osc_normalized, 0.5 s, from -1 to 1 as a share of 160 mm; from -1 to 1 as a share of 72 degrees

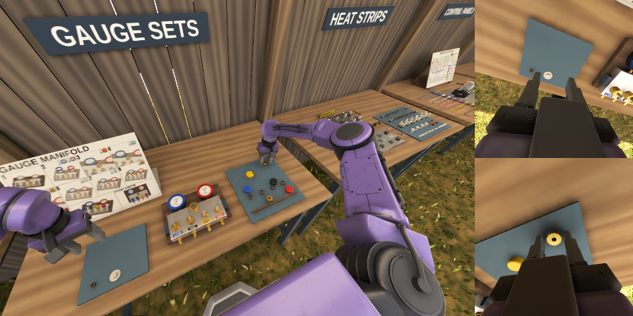R 593 -398 24, 0 0 -100, -17 -99 0, 39. L 427 305 143, 0 0 -100, 19 -98 0, 50. Base. Camera 124 -32 644, 64 -28 -72, -40 -92 0

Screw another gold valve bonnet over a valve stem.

[0.001, 0.000, -0.027, 0.000, 0.000, 0.000, 0.17, 0.000, 0.000, 0.000, 0.000, 0.000, 0.000, -0.06, 0.000, 0.000, 0.000]
